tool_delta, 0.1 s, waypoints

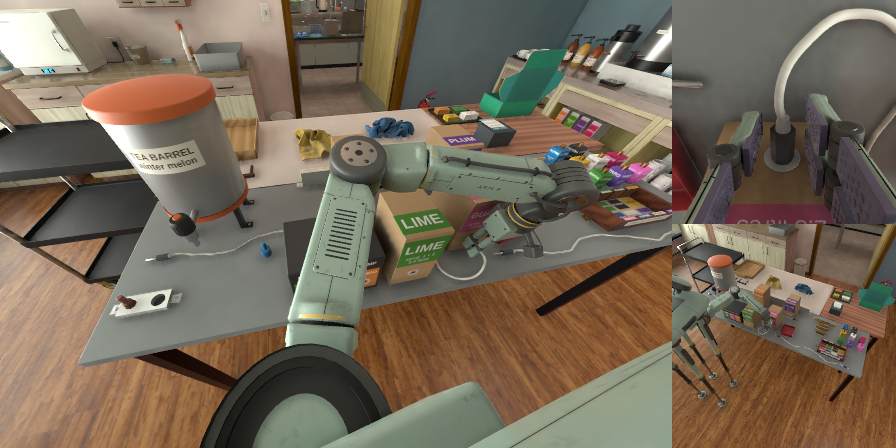R 383 483 365, -6 97 22, -97 0 -23, 30. Base. Camera 1338, 0 74 68, 100 0 0

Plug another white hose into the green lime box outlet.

R500500498500500500500
